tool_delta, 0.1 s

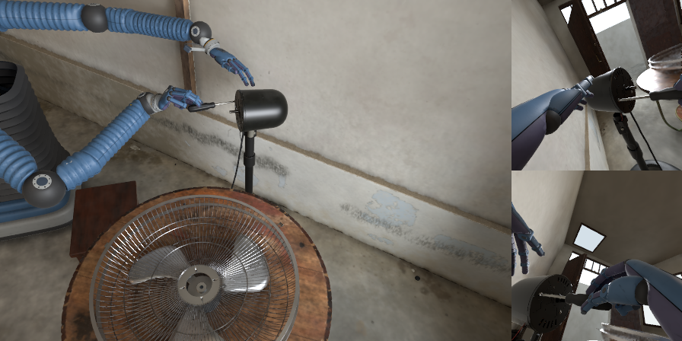R -169 784 1045, 94 17 -29, 4 -92 -39, 17, tips 15 27 144, 23 56 142, 7 61 143, -9 36 58. L -71 788 1175, 17 85 -50, -83 40 38, 5, tips 62 -120 84, 26 -137 132, -5 -143 138, -21 -132 135. Camera 1616, 3 73 68, 100 -5 0

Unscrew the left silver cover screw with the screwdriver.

R500499503489502484485t503525498i498491497m499483492r500500500 L500500500500500500501t500499500m500500500r500499500
